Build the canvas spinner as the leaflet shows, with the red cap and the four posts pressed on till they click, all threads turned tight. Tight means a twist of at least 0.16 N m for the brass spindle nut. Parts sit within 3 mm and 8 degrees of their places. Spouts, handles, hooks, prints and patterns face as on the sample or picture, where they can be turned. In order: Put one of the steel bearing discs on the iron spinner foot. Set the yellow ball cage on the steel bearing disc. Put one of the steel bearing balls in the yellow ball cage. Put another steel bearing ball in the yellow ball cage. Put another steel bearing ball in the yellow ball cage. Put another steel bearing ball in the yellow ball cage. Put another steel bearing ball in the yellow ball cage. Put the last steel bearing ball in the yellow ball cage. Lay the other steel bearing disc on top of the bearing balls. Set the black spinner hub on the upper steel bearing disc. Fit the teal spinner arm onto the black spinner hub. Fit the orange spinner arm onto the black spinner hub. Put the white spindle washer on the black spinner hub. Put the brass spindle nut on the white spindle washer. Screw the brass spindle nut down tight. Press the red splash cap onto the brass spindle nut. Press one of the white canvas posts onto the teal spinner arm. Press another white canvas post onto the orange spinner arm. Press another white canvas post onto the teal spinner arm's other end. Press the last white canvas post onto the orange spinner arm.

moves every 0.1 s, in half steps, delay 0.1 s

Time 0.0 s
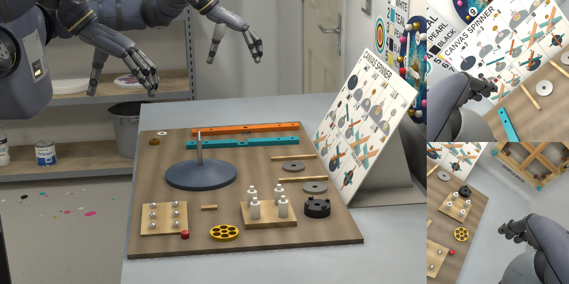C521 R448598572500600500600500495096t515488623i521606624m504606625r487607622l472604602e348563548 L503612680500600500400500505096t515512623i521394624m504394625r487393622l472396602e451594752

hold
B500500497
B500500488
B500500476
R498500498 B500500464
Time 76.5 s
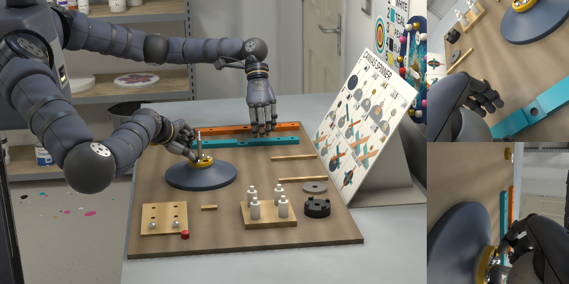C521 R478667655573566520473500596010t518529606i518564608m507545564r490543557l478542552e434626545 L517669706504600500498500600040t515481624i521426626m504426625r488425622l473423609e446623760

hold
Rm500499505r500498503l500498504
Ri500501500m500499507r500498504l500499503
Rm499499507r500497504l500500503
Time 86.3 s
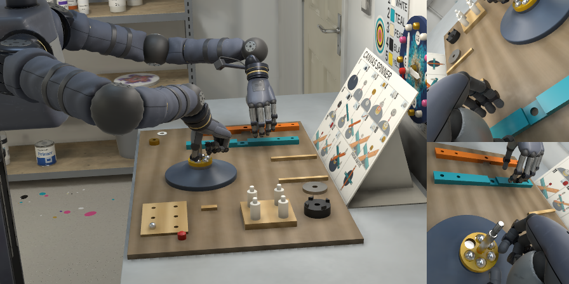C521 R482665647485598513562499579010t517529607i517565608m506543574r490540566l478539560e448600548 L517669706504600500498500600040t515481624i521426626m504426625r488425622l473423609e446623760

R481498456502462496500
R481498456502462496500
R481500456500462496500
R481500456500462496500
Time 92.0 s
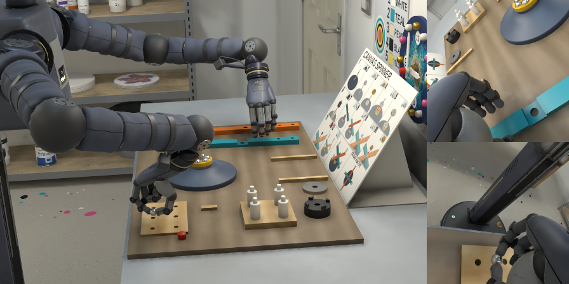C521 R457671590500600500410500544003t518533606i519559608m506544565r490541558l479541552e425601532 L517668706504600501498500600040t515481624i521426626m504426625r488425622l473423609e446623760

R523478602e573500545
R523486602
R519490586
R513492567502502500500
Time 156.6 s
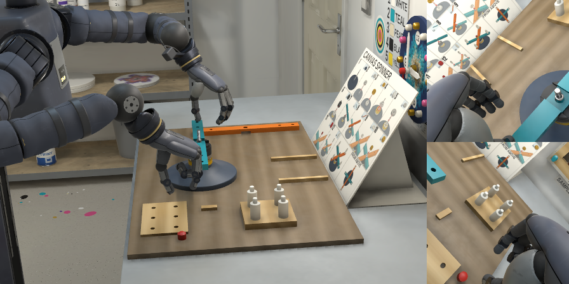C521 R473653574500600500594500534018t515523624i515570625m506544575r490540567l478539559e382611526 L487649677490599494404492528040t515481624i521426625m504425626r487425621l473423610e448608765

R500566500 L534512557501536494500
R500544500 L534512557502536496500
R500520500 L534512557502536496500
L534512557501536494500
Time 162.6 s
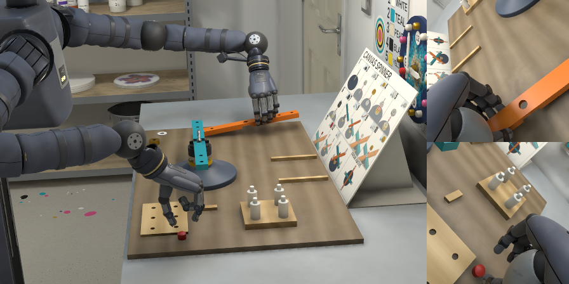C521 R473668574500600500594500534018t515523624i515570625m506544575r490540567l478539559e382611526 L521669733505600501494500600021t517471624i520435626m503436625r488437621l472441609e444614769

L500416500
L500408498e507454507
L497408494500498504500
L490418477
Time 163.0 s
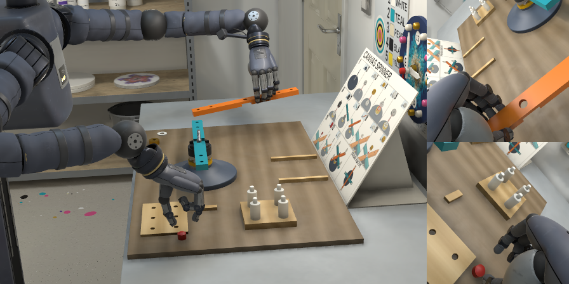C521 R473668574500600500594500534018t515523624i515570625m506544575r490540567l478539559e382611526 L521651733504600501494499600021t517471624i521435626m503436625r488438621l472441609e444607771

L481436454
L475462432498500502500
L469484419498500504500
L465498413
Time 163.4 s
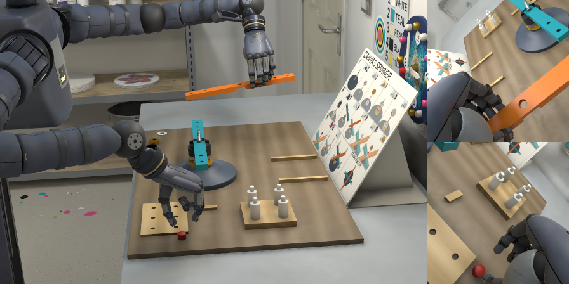C521 R473668574500600500594500534018t515523624i515570625m506544575r490540567l478539559e382611526 L516639722502600501493499600021t517471624i521435626m503436625r488438621l472441609e444602772

L465498413e507498493
L465498413498500502500
L465496415t504452472i499535483r500504499
L465498415500500504500
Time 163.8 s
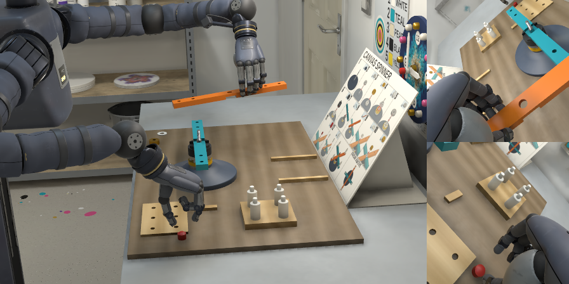C521 R473668574500600500594500534018t515523624i515570625m506544575r490540567l478539559e382611526 L508639703501600501493499600021t517471624i521435626m503436625r488438621l472441609e445602771

L465498413
L467498413498500502500e519498474
L465498415e521494472
L465496415498500502500
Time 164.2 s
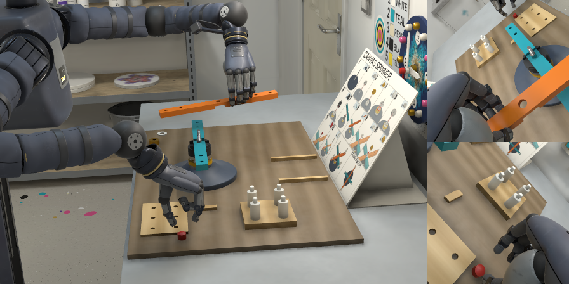C521 R473668574500600500594500534018t515523624i515570625m506544575r490540567l478539559e382611526 L501639684499600501493499600021t517471624i520435626m503436625r488438621l472441609e449603765

L465498415498500504500
L467498419
L470498427
L475498438500498502500
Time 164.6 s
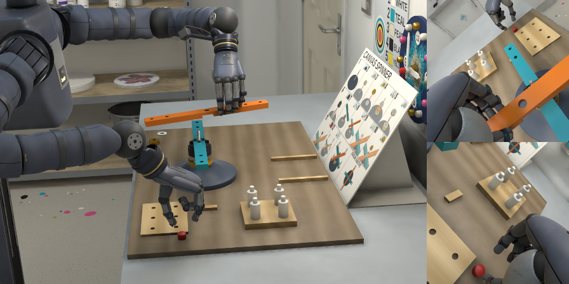C521 R473668574500600500594500534018t515523624i515570625m506544575r490540567l478539559e382611526 L494640666497600500493499600021t517471624i520435626m503436625r488438621l472441609e454603757

L479500452t503452473
L487502467e510496479
L492504481e505496489
L497502492
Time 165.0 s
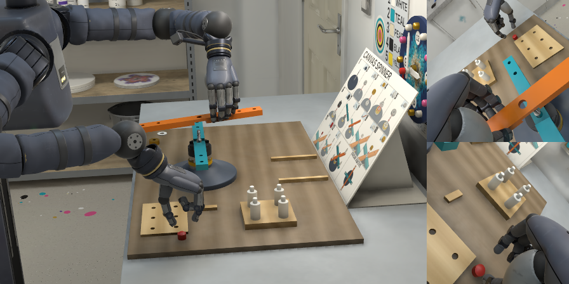C521 R473668574500600500594500534018t515523624i515570625m506544575r490540567l478539559e382611526 L490640656497600501492499600021t516471624i520435626m503436625r488438621l472441609e457602751

hold
hold
L500506500498510504500
L500512498497518506500
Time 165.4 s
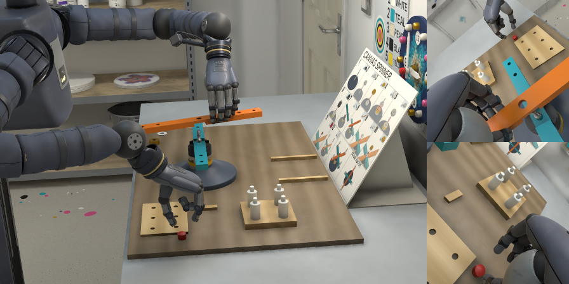C521 R473668574500600500594500534018t515523624i515570625m506544575r490540567l478539559e382611526 L490641656497600500493499600021t516471624i520435626m503436625r488438621l472441609e458602750

L498516496496520504500
L498520496498516504500
L500530498498510502500
L498536500
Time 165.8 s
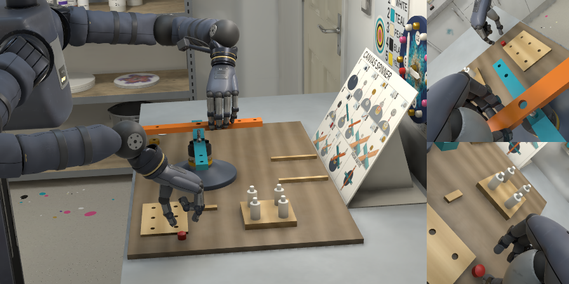C521 R473668574500600500594500534018t515523624i515570625m506544575r490540567l478539559e382611526 L490645655493600499506501600021t516471624i520435626m503436625r488438621l472441609e458606747

L498534500500500502500
L500526500
L500520500
L498516500t503452473i499535483m502515493
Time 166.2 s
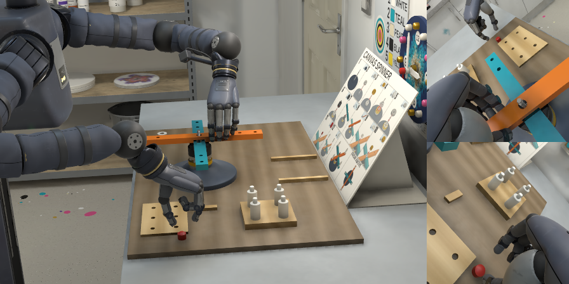C521 R473668574500600500594500534018t515523624i515570625m506544575r490540567l478539559e382611526 L490653655493600499507501600021t516471624i520435626m503436625r488438621l472441609e458611747

L498510500
hold
hold
hold
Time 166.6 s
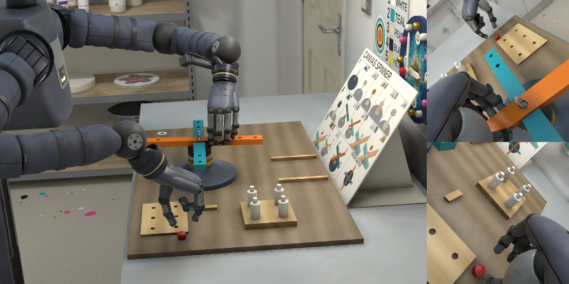C521 R473668574500600500594500534018t515523624i515570625m506544575r490540567l478539559e382611526 L490655655493600499507501600021t516472624i522435626m504436625r488437621l472441609e457612747

L498500502
L498504502
hold
L498504502t501462483i498527489m500511496r500503499
Lt500486496i499509497m500504498r500501500
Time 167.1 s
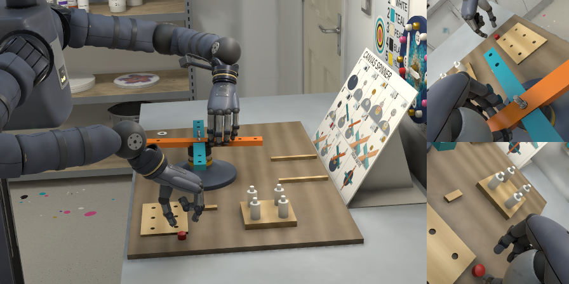C521 R473668574500600500594500534018t515523624i515570625m506544575r490540567l478539559e382611526 L490655655493600499507501600021t516472624i522435626m504436625r488437621l472441609e457612746

Lt500501500i497499500m500499500r500499500l500499500
L495500509502502500500t500501500i494497500m500498500r500499500l500497500
Lt500502500i498497500m500497500r500497500l500496500
Lt500503500i499497500m500496500r500496500l500495500
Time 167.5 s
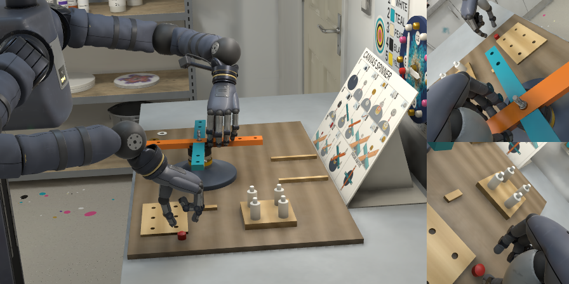C521 R473668574500600500594500534018t515523624i515570625m506544575r490540567l478539559e382611526 L489655655493600499507501600026t515474624i524432627m504434625r488435621l472439609e457612747

Lt500509500i499491499m500490500r500490500l500488501
Lt500507500i498492498m500493500r500493500l500487500
Lt500504500i499496499m500497500r500495500
Li499501500
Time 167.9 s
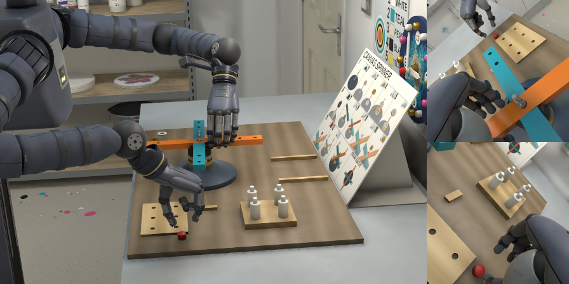C521 R473668574500600500594500534018t515523624i515570625m506544575r490540567l478539559e382611526 L489656655493600500507501600041t515481624i522425626m504425625r488426622l472427610e457612747

Lt500499500
hold
hold
L500490500e502486502
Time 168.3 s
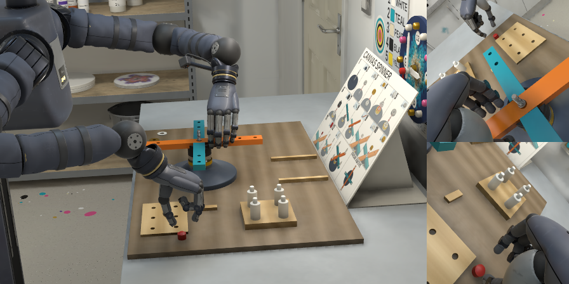C521 R473668574500600500594500534018t515523624i515570625m506544575r490540567l478539559e382611526 L489656655493600500507501600040t515481624i521425626m504426625r488425622l472424609e457612747

L500480500
L500478500
L500482500
L500488500
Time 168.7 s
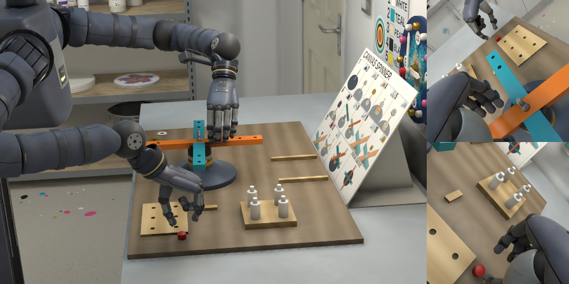C521 R473668574500600500594500534018t515523624i515570625m506544575r490540567l478539559e382611526 L489652655493600500507501600040t515481624i521425626m504426625r488425622l472424609e458610747

hold
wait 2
Lt500503501i500496501m500504498r500501500
Lt499513502i498485502m500517488r500514494l501506499
Lt500523501i496476500m501529468r501530477l505526490
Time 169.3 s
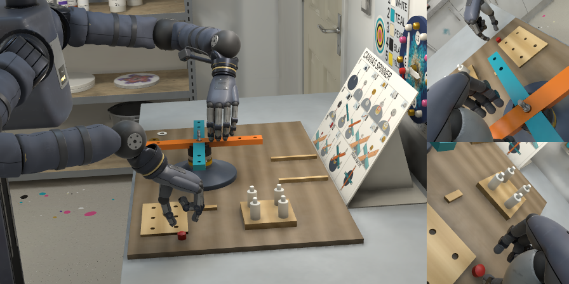C521 R473668574500600500594500534018t515523624i515570625m506544575r490540567l478539559e382611526 L490651655493600500507501600042t515483625i521423626m504429623r488426621l472424609e458609747

Lt500526498i495476497m502523459r502531457l507535473
Lt500518497i496485496m502511466r504517455l505527459
Lm501503485r502505472l503510463
Lm500501494r500500489l501502482
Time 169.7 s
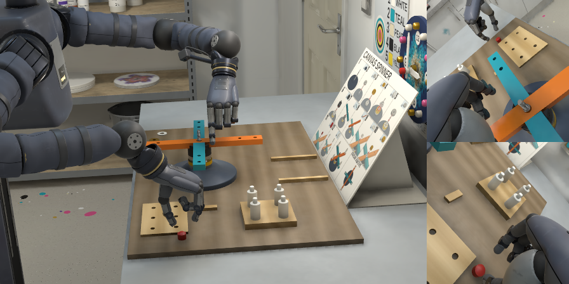C521 R473668574500600500594500534018t515523624i515570625m506544575r490540567l478539559e382611526 L489651655493600500507501600069t515510624i515397625m506456579r490460573l479462573e458609747

Lm500500497r500499497l501500496
Lr499500498l500500497
Ll500499497
hold
hold
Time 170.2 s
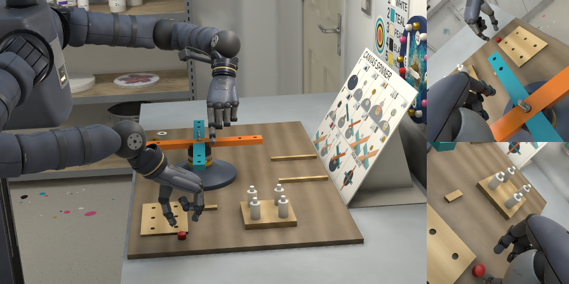C521 R473668574500600500594500534018t515523624i515570625m506544575r490540567l478539559e382611526 L489651655493600500507501600070t515512623i515398625m506457575r490460567l479461560e458609747

L498476502
L495456511500502500500t500492501i500504500
L482452540500508498500t500485501i500512500
L465464570498516498500t500486499i500510500
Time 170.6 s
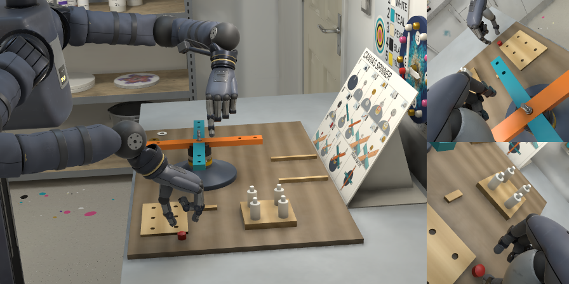C521 R473668574500600500594500534018t515523624i515570625m506544575r490540567l478539559e382611526 L489645657493600500508501600063t515507624i515402626m506457575r490460567l479461560e458607748

L455490587498520498500t500489494i500506498
L451516594500522498500t500489487i500509487e456508575
L452530596500522500500t501489485i501511482
L451534594500522500500t501489488i501509485
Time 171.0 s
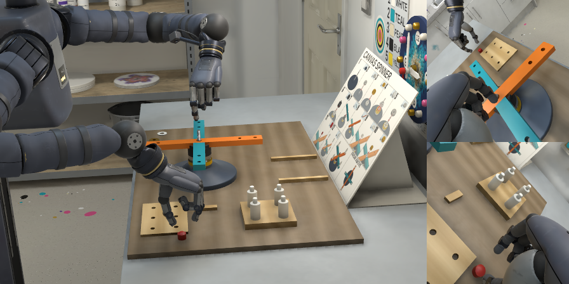C521 R473668574500600500594500534018t515523624i515570625m506544575r490540567l478539559e382611526 L479644676496600500523501597037t515489615i515418618m506457575r490460567l479461560e450607762

L451534594500522498500t501495494i501502493
L453534593500522498500t500496498i500504499
L453534593500522500500t500497499i500503499m500500499r500500499e436502559
L451534594500522500500t501488497i502511497m500500497r500499498l500500498
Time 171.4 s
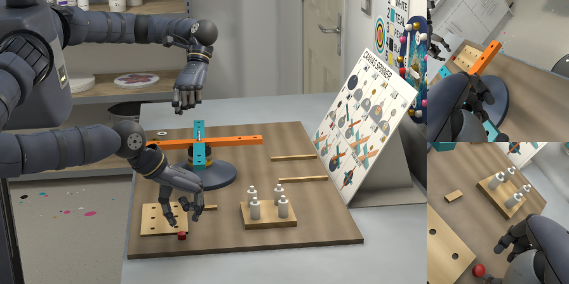C521 R473668574500600500594500534018t515523624i515570625m506544575r490540567l478539559e382611526 L469652696497600499539502592025t516481606i516424608m506457575r490460566l479461560e437611777

L451532592500522498500t500497499i500504499m500500499r500500499l500500499
L453532591500522498500t501490498i502511497m500500498r500500498l500500498
L453534591500522500500t500506502i499496502m500500502r500500501l500500501
L453536591500520500500
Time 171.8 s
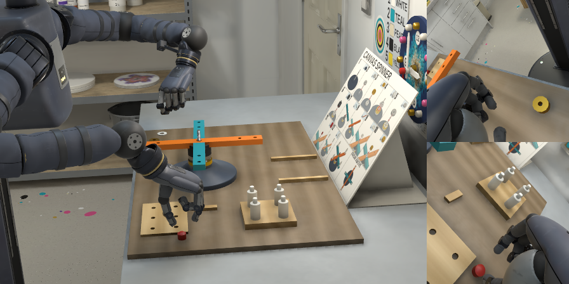C521 R473668574500600500594500534018t515523624i515570625m506544575r490540567l478539559e382611526 L458659716499600499553501585011t517472605i518434605m506456572r490460564l479461558e421610789

L459544585500520498500
L465550572500518498500
L477548545502512500500i500499500e473494511
L490540519
